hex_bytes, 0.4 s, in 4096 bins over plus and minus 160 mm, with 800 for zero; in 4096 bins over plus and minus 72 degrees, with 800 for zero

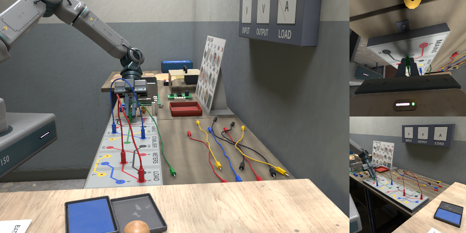R -154 303 1151, 2 76 -65, 100 -4 -2, 11. Base. Camera 354, 0 26 96, 100 1 0

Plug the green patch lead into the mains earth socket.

8527F7861800800800EF5800800800
